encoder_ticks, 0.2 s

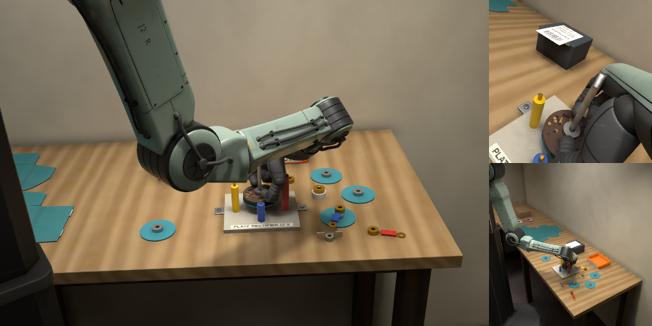R joints -9 7 79 44 -90 -68, 436 215 895, -30 11 -95, 16 99 6, 17, tips 22 31 129, 23 82 130, 8 52 90, -14 48 80. Torso joints 840. Base. Camera -135 -673 1528, 46 76 -47, 84 -54 -5
1946,2133,2948,2545,1029,1278,17,22,31,129,23,82,130,8,52,90,-14,48,80,840,0,0,2048

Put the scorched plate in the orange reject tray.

1945,2132,2947,2544,1035,1276,17,23,31,129,23,82,131,8,53,90,-14,48,81,840,0,0,2048
